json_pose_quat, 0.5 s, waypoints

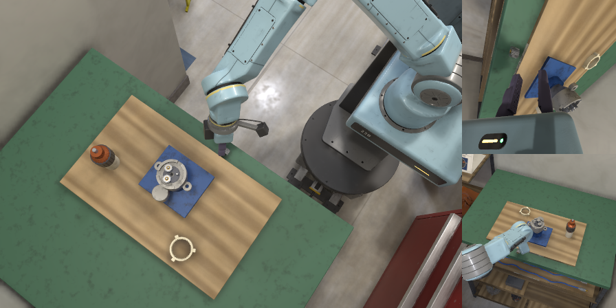R 488 -328 87, 37 20 -91, 63 66 41, 28. Base. Camera 660 -175 975, -19 -14 -97, -59 81 0
{"arm": {"position": [0.488, -0.328, 0.087], "rotation": [0.135, 0.377, 0.900, 0.169], "gripper": 0.028}, "base": [0.000, 0.000, 0.000]}

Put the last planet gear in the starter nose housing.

{"arm": {"position": [0.466, -0.319, 0.052], "rotation": [0.133, 0.119, 0.982, 0.055]}}
